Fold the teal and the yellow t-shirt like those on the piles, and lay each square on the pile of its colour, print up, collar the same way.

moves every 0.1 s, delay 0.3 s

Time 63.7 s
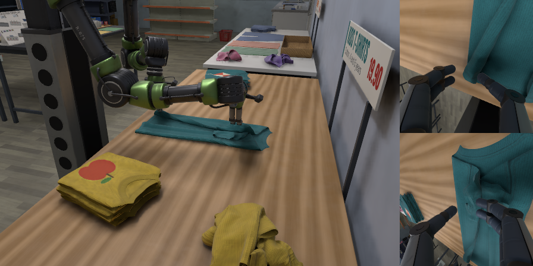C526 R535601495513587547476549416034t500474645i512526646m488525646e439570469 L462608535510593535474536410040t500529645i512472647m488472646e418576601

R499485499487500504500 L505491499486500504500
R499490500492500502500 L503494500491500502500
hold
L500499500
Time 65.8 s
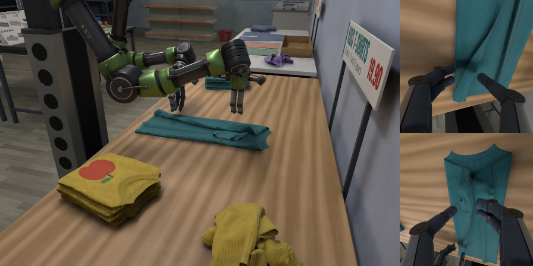C526 R535594493507597525474526407034t500474645i512526646m488525646e444568472 L475614533491594468474467409040t500529645i512472647m488472646e402574591

L488502491
L486501490
L485500490
L484499491
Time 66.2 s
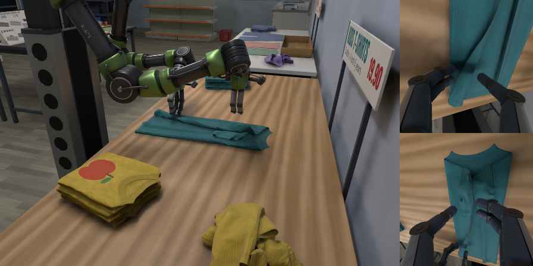C526 R535594493507597525474526407034t500474645i512526646m488525646e444568472 L473615530490594467474466410040t500529645i512472647m488472646e402574593

L483499492
L482499493
L482499493
L482499493
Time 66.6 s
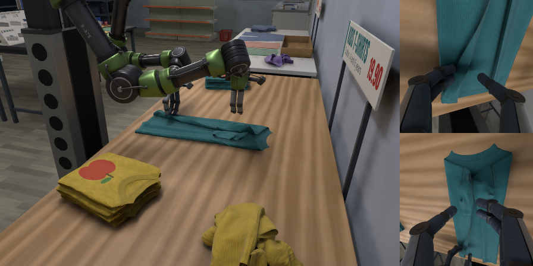C526 R535594493507597525474526407034t500474645i512526646m488525646e444568472 L468615527490594467474466410040t500529645i512472647m488472646e400573597

L482499494
L483498493
L483498493
L485499494
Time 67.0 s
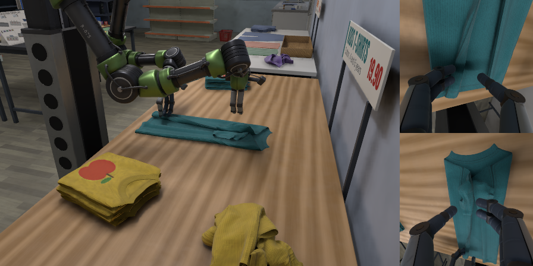C526 R535594493507597525474526407034t500474645i512526646m488525646e444568472 L463615525490594467474466410040t500529645i512472647m488472646e397571601

L489499495
L493499497
L496499498
hold
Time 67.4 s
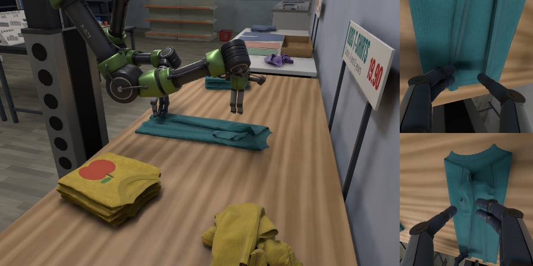C526 R535594493507597525474526407034t500474645i512526646m488525646e444568472 L458615523490594467474466410040t500529645i512472647m488472646e397570606

hold
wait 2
R498494500e500495500 L499495500e500495500
R499486500e500487500 L499487500e500487500
R499476500e501478500 L499477500e500479500
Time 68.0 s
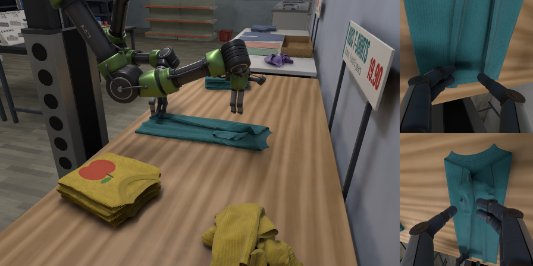C526 R535594493507597525474526407034t500474645i512526646m488525646e444568472 L457614522490594467474466410040t500529645i512472647m488472646e397570606

R499470500e501473500 L499470500e500474500
R499468500e501472500 L499468500e500472500
R499472500e500472500 L499472500e500472500
R499480500e500477500 L499480500e500476500
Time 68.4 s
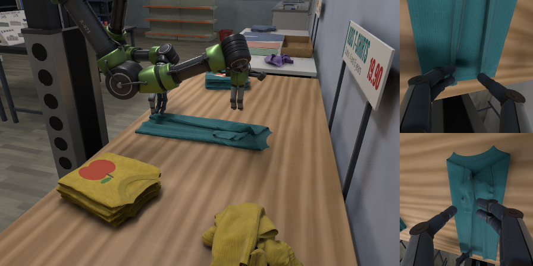C526 R535588493507597525474526407034t500474645i512526646m488525646e444563472 L457608522490594467474466410040t500529645i512472647m488472646e397564606

hold
hold
hold
hold
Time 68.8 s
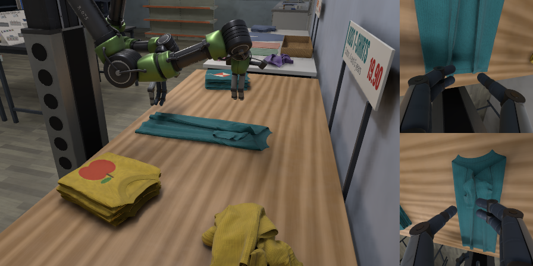C526 R535581493507597525474526407034t500474645i512526646m488525646e444555472 L457601522490594467474466410040t500529645i512472647m488472646e397556606

R496501498499498497500t500501500m500499500 L500500502499502497500t500496500i500505500m500504500
R493504497499495493500t500508498i500494499m500494499 L501501503497505494500
R487508494499492488500t500503500i500498500m500498500 L502503506495510491500t500496500m500504500
R484511493499489484500t500509497i500493498m500493498 L503504507494513488500i500503500
R481513491499487482500t500497501i500500501m500501501 L503504508493515487500t500491498i500507498m500506499
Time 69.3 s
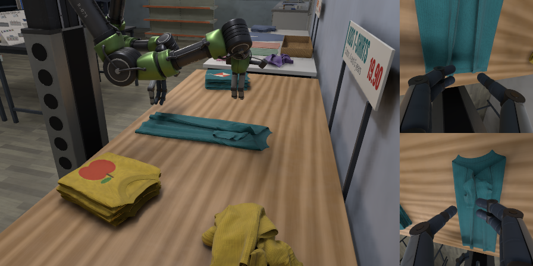C526 R535581493508597525475526407033t500475645i512525646m488525646e442555472 L458601522491594467473466410036t500527645i512474647m488473646e396556606

R480514491498485481500i500501501 L503505509493516486500t500498500i500502500m500501500
R480515492497485482500m500503501 L503505509494517485500t500501500i500499500
R479515492496485482500 L503505509495517485500t500504501i500497501
R479514493495485482500 L504505509495517485500
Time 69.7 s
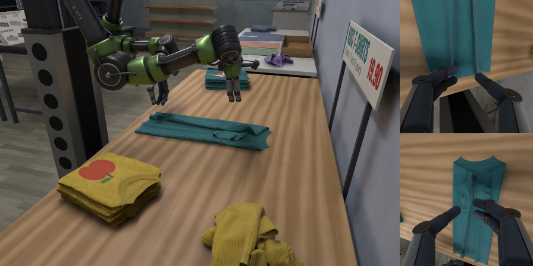C526 R530585491522594526491528404025t500479644i512521646m488521646e432559472 L459602525498592461456464418025t500521644i512480646m488478646e393555604

R478514493494484483500 L504505509496518485500
R478513494494484484500 L504505509497518484500
R477513494493483486500 L503504508498518484500
R477512495493483487500 L503504509499518484500
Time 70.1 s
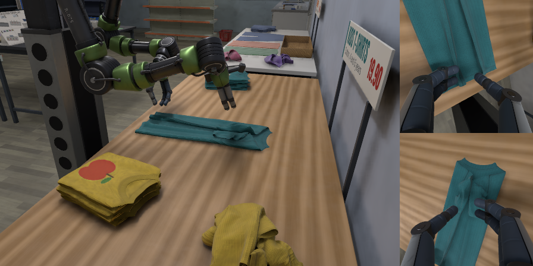C526 R524589488537589527513523404030t500476645i512522646m488523647e422563472 L460604527506589455436469430029t500524645i512478647m488477646e390555601

R476512496492483488500 L502504509499518484500
R476511497492483489500 L502504509499518484500
R475511497491483490500 L502504509500518484500
R475510498491482490500 L503503510500518484500
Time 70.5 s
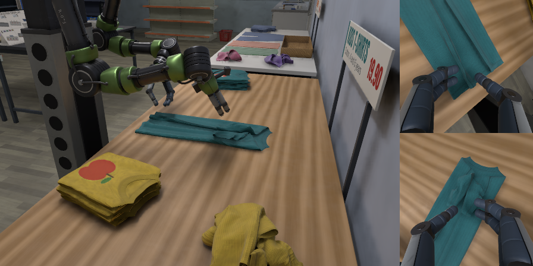C526 R517594486546584528534512407030t500476645i512522646m488523647e414564473 L462605530512586451418481446030t500524645i512478647m488477646e390555599

R475510498490482490500 L503503510501518484500
R474510498490482490500 L502503510501518484500
R474510498490483490500 L502503509502518484500
R473510498490483490500 L502503509502518484500
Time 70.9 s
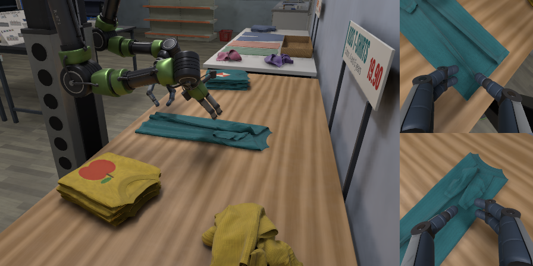C526 R509597485550581529553498415030t500476645i512522647m488523647e407565475 L463607533517583447407497464030t500524645i512478647m488477646e389555597

R472510498489483490500 L503503509502518483500
R472510499489482491500 L503503509503517483500
R472509499488482491500 L502503509503517483500
R472509499488482491500 L502503508504517484500
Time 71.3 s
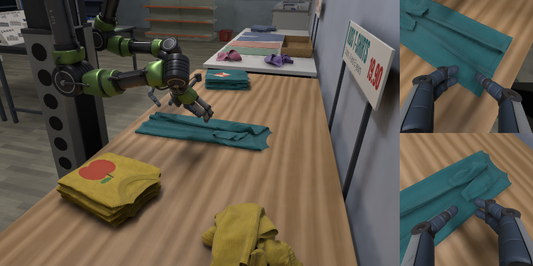C526 R501601484554578531567482428030t500476645i512522646m488523647e399565477 L464608536521581445402515484030t500524645i512478647m488477646e388554597

R472508499488483490500 L501503508504518484500
R472508500488483490500 L501503507504518484500
R472508500487482490500 L501502506504517484500
R473507501487482491500 L501502505505517484500
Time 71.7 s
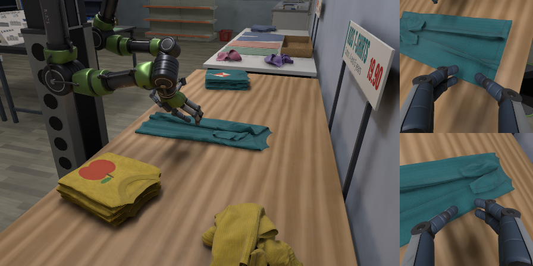C526 R492604484556576532577466446030t500476645i512522646m488523647e391565479 L465609539525578443406533504030t500524645i512478647m488477646e387553598

R473507501487482491500 L501502504506517485500
R474506501487482491500 L501502503506518485500
R474506501486482491500 L501501502506518486500
R475505502486482492500 L500501501507518486500
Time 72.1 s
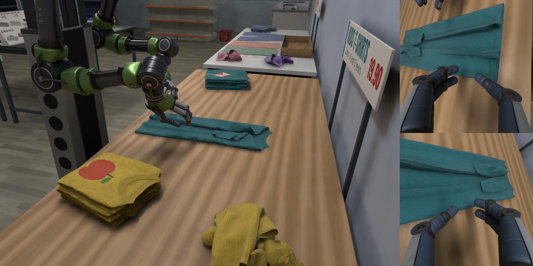C526 R483606484558574533581451468030t500476645i512522647m488523647e381563482 L466610541528576442416549524030t500524645i512478647m488477646e385552601

R476504503485482492500 L500501501507517487500
R477504503486482493500 L499501500507518488500
R477503504486482493500 L499501500507518489500
R478503504486482495500 L498500500508519490500
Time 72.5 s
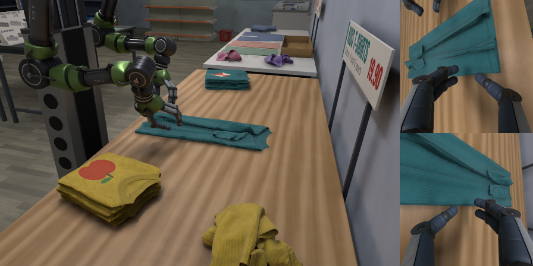C526 R475608484559574533579440493030t500476645i512522647m488523647e371560483 L466610541528576441432558544030t500524645i512478647m488477646e386552606

R479502505486481496500 L498500500509519491500
R480502506487480498500 L497500500509520492500
R480502507487480499500 L497501500509520493500
R481502508488479500500 L497501499508520494500
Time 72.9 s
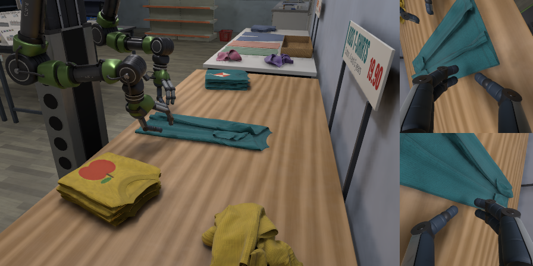C526 R468609485558575534573435519030t500476645i512523647m488523647e362557482 L465611541525578442450561561030t500524645i512478647m488477646e389552611

R482502509489479501500 L497501499508520495500
R483501509490478502500 L496500499508520496500
R483502510491478504500 L496500500508521497500
R484501510491478504500 L496500499508521498500
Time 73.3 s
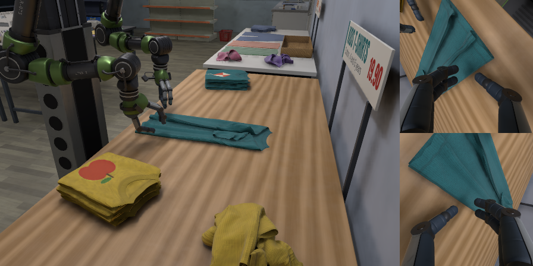C526 R461610488551579535565438545030t500476645i512522647m488523647e358555477 L464611541519582445471558576030t500524645i512478647m488477646e394553614

R485501511492478505500 L496500499507521499500
R485501511493478505500 L495500499507521500500
R486501511494477506500 L495500499506521501500
R486500512496477506500 L495500498506521501500
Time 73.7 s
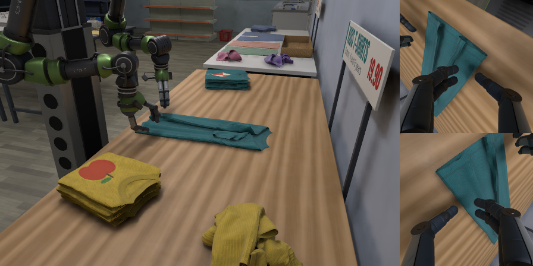C526 R455611491538584538553446566030t500476645i512522647m488523647e358555471 L463611541509586449492551586030t500524645i512478647m488477646e398554614

R487500512496478506500 L495500498505520502500
R489500511497481506500 L495500498504517502500
R492500509498485505500 L496500499503514502500
R495500505499490503500
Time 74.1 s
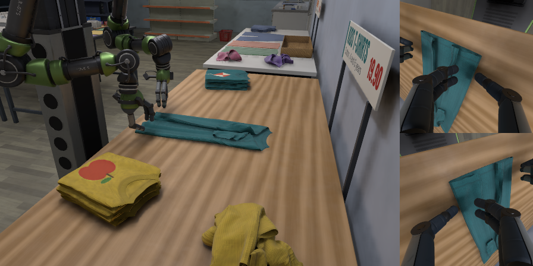C526 R450611495523589540537454581030t500476645i512523647m488523647e360556467 L461611541497589455512545588030t500524645i512478647m488477646e402556612

hold
R499500501
hold
hold
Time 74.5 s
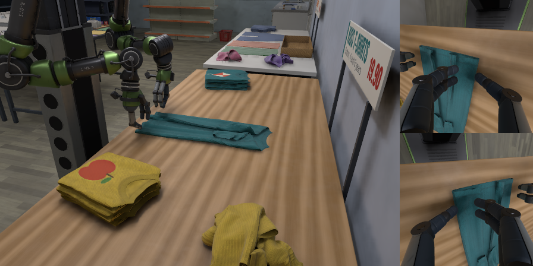C526 R447611497512591541525458587030t500476645i512523647m488523647e363557465 L460611541488590459524543587030t500524645i512478647m488477646e404557611

hold
hold
hold
L500500499
R501500500
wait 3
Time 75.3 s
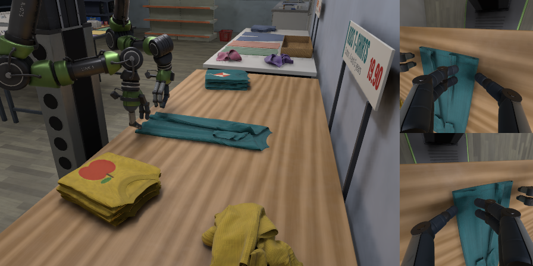C526 R447611497511591541525458587030t500476645i512523647m488523647e363557465 L460611540488591459525543587030t500524645i512478647m488477646e404557611

R499502500 L500502500501500500500
R499505500498500500500 L500504499502500500500
R499509500497500501500 L499508498504500499500
R499511500495500501500 L498511498505500498500
R499513500495500502500 L498514498506500498500
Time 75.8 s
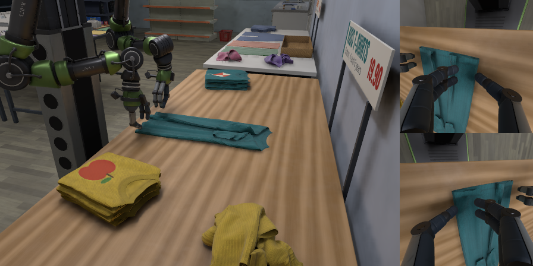C526 R447612497511591541525458587030t500476645i512523647m488523647e363557465 L460612540488591460525542587030t500524645i512478647m488477646e404557611

R499514500494500502500 L498514498506500498500
R499512500495500502500 L499512498505500499500
R499509500496500501500 L499509498504500499500
R499505500 L499505498
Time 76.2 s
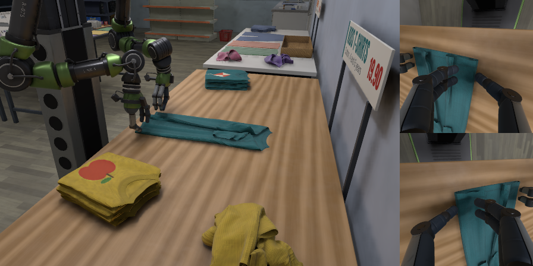C526 R447615497510593536525463589030t500476645i512522647m488523647e365557464 L459615540490593465525537589030t500524645i512478647m488477646e408558611

R499503500
L499501500
hold
hold
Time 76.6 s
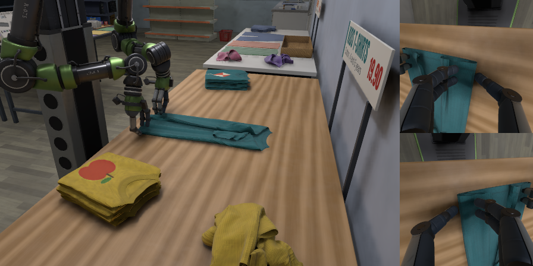C526 R447618497509594532526467591030t500476645i512523647m488523647e367558463 L459618539491595469526533591030t500524645i512478647m488477646e410559611

hold
Rt500504500i500495500m500495500 Lt500496500i500505500m500504500
R500501501501500500500 L500501499499500500500
R500502501t500504500i500495500m500495500 L499501499498500501500t500496500i500505500m500504500
R500502501502500499500t500504500i500495500m500495500 L499502499t500496500i500505500m500504500
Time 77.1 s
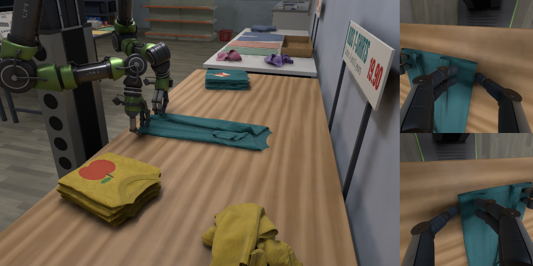C526 R447619497509594532526467591028t500477645i512522647m488522647e367558463 L459619539491595469526532591028t500523645i512478647m488478646e410559611

R500502501t500504500i500495500m500495500 L499502499498500501500t500496500i500505500m500504500
R500502501502500499500t500504500i500495500m500495500 Lt500496500i500505499m500504500
R500502502502500500500t500504500i500495500m500495500 L499502499498500500500t500496501i500506500m500504501
R500502501502500500500t500504501i500495500m500495500 L500502499498500500500t500496500i500505500m500504500
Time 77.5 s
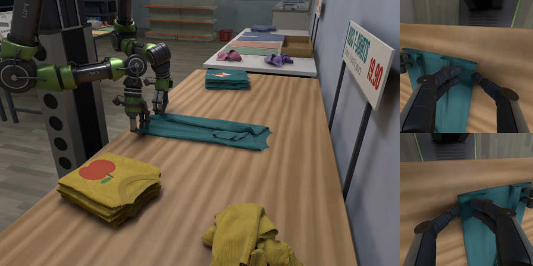C526 R447619497509594533526465590016t500483645i512515647m488516647e366558463 L459619539490594467525534590017t500518645i512485647m488483646e409559611

R500502501502500500500t500503501i500495500m500495500 L500502499498500501500t500496500i500505500m500505500
R500502501502500499500t500504501i500495500m500495500 L500503499498500501500t500495500i500505500m500505500
Rt500504500i500495500m500495500 Li500505500m500505500
Rt500504500i500495500m500494500 Lt500496501i500505500m500505500
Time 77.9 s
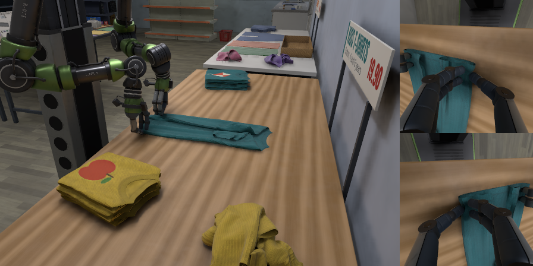C526 R447620498509593535526464590005t500488645i512510647m488510647e366557464 L459620538490593465525536590006t500512645i512491647m488487647e409558611

Rt500504501i500494500m500494500 Lt500496501i500506500m500506500
Rt500504500i500494499m500493499 Lt500496500i500506499m500506499
Ri500495499 Lm500507500
Rt500514493i500488494m500487494 Lt500498499i500504498m500505499
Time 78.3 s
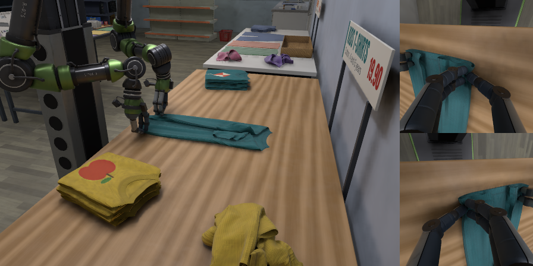C526 R447620498510593536525462589000t500492646i512505647m488506648e365557464 L459620538489593464525537589000t500508646i512494648m488492647e408558611

Rt500525484i500478488m500477487 Lt500486493i500514493m500512494
Rt500533476i500472482m500470481 Lt500474485i500524488m500521488
Ri500473483m500471482 Lt500466477i500530482m500527483
Rt500530479i500475484
Ri500478486 Lt500470479
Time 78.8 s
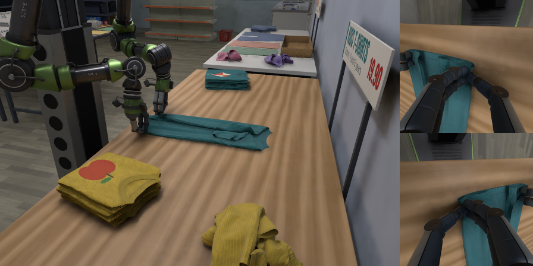C526 R447620498510593537525462589000t500496644i512501646m488504647e365557464 L459620538489593464525538589000t500505645i512495648m488495647e408558611

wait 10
R500497500502502499500 L499497500498498500500
R500493500504505498500 L499493501495496500500
R500487500508508496500 L500487501491493501500
R501483499510511495500 L501483501489490501500
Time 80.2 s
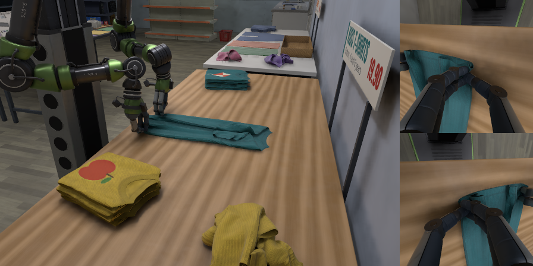C526 R447620498510593537525462589000t500497643i512498645m488504647e365557464 L459620538489593464525538589000t500503644i512495648m488496647e408558611

R500480498512512494500t500524483m500473483 L501480501487488502500
R501479498512512495500i500482488 L502479500487487502500
R501482498511511495500 L502482500488489502500
R502486499509508497500 L502485500490492502500
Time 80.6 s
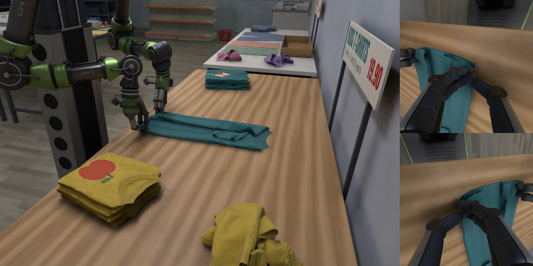C526 R447616498517589543531454583000t500501642i512495643m488503647e359555466 L459616538492589455517546587000t500503644i512496648m488496647e402556613

R502491499506505498500 L502491500494495501500
hold
hold
R500500500
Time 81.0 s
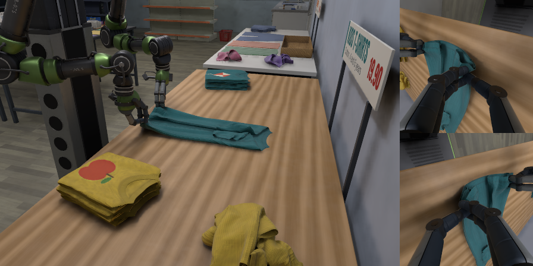C526 R448610498527582551538443573000t500501642i512495643m488503647e354553471 L460610538496582443506557582000t500502644i512496648m488496647e396554612

hold
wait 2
R501496500502503499500 L501496500498497500500
R502490499503506498500 L502491500496494500500
R504483498506511496500 L504483500493490500500
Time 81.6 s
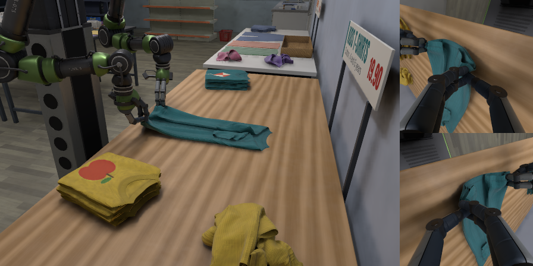C526 R448609498528581552538441571000t500501642i512495643m488503647e354553471 L460609538497581442505558581000t500502644i512496648m488496647e396554612

R506477497508514495500 L506477499490486500500
R508474497509516494500 L509473498489484500500
R510472497510517494500 L510473498488483500500
R512473496510517494500 L512473497488483500500
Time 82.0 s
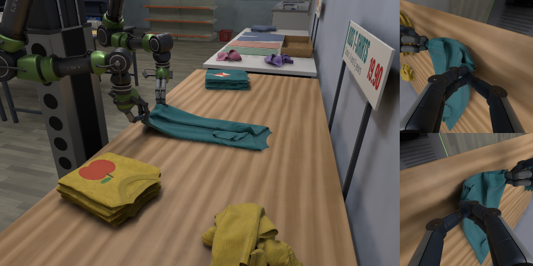C526 R449606497534578553542437566000t500501642i512495643m488503647e351551474 L461606538501578438499562578000t500502644i512496648m488496646e392553612

R514474496511517493500 L514474496487483500500
R515474495511516493500 L515474495487483501500
R516475495512516493500 L517475495486484501500
R518475494513515494500 L519475495486485502500
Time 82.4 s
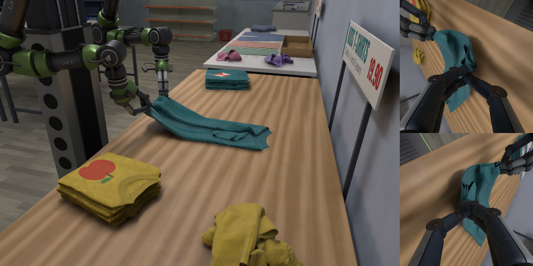C526 R453597496549569553549428549000t500501642i512495643m488503647e348549480 L464597537514569429485572568000t500502644i512496648m488496646e386550610

R520476494514515495500 L520476495486486503500
R522477493515513496500 L522477494485487504500
R523479493516512496500 L523478493484487505500t500472480
R524480492517511496500 L524480493483488506500
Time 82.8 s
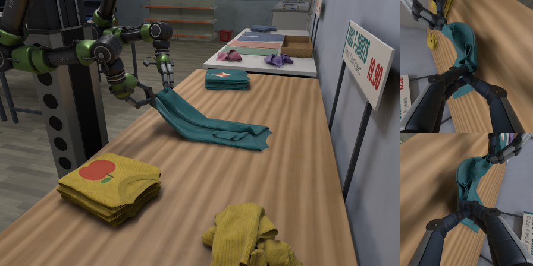C526 R458588494563558552550419530000t500501642i512495643m488503647e348549487 L470588535526558423473581552000t500502644i512496648m488497646e383550604

R524482492518510496500 L524482493483489507500
R525483492518510496500 L525483493482491507500
R525484492518509496500 L525485493483492506500
R522487493516507497500 L522487494485493506500
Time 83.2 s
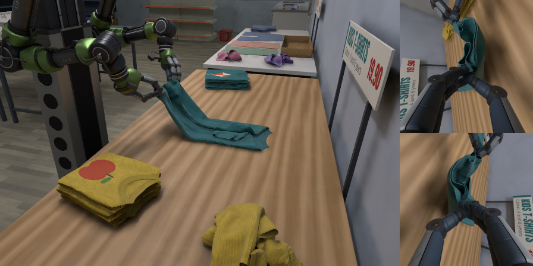C526 R466581492572546551549413508000t500501642i512495643m488503647e355552493 L478581533535546418462587533000t500502644i512496648m488497646e384552596

R517490495513505497500 L517490495488495505500
R510494497 L511494497492497503500
R505497499504501499500t500521485m500478486
hold
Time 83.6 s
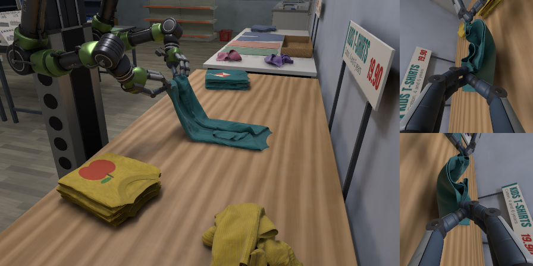C526 R474576490579533552546412486000t500502641i512494643m488500646e362555495 L486576531540533414454588513000t500502644i512496647m488497646e388556590

R500500500m500479487
Rt500496503i500506503m500503501
Rt500489506i500511505m500510504
hold
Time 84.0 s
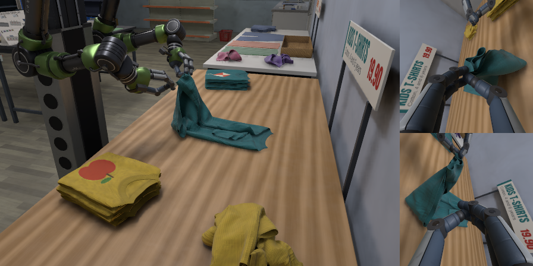C526 R476575489580529552544412481000t500504640i512493642m488496644e363556495 L488575530540529413452588507000t500502644i512496647m488497646e389556589

hold
Ri500509504
Rm500509504
Rt500490504
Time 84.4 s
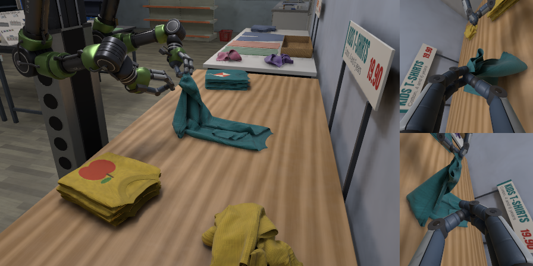C526 R476575489580529552544412481000t500503641i512496643m488496643e363556496 L488575530540529413452588507000t500502644i512496647m488497646e389556589

Ri500510504m500510504
hold
Rt500490503
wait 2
Rt500491503
hold
Rt500491503
Rt500492502
R500500499499500500500t500490502i500512505m500512505
R499501498495499500500t500481504i500521507m500521507
R499502497490497501500t500469504i500534507m500533507
R499503495484494501500t500466505i500539508m500538507
R499505493480492501500t500469504
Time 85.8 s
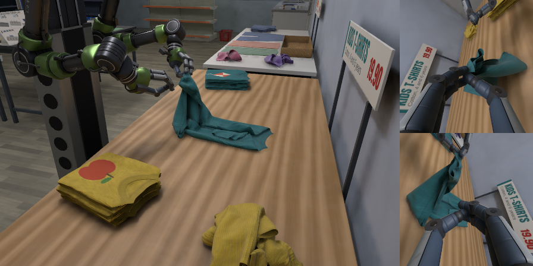C526 R476575489580530552545412482000t500501639i512494641m488495642e363556495 L488575530540529413452588507000t500502644i512496647m488497646e389556589

R500506492478491501500t500487501i500514500m500513500
R500506492478491501500t500496500i500504499m500504499
R499506493478490502500t500501501
R499506493478489502500i500499499m500499499
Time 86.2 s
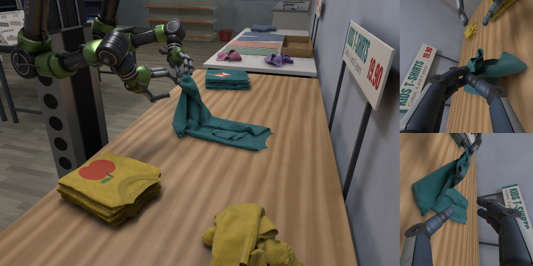C526 R476577487576541551546411503047t500467644i512531649m488531649e364556492 L488575530540529413452588507000t500502644i512496647m488497646e389556589

R499507494478488502500t500502501
R500507494479487501500
R500507495479486501500i500499500m500499500
R500507495480486501500t500501501
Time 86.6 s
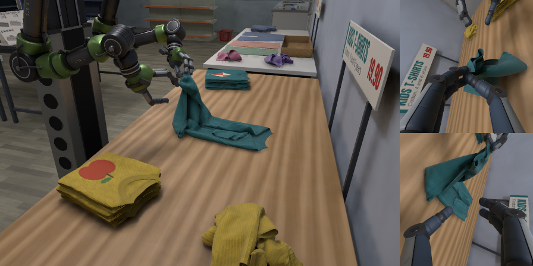C526 R475579485569555548545416530046t500467645i512531647m488531647e366558487 L488575530540529413452588507000t500502644i512496647m488497646e389556589

R500507496480486501500t500501500
R499507496480485501500t500501500m500499499
R500507496481484501500
R500507496481483501500t500501500i500499499
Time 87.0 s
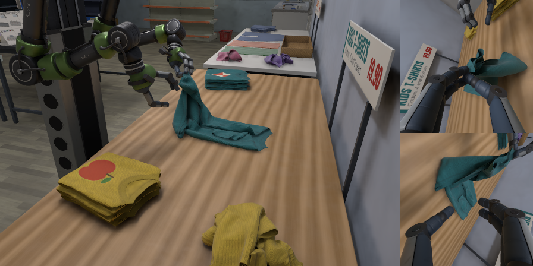C526 R475582483561566544539427556045t500468645i512530647m488530647e368559483 L488575530540529413452588507000t500502644i512496647m488497646e389556589

R500508497482483502500
R500508498482483502500
R500508499483482501500
R501508499484482501500
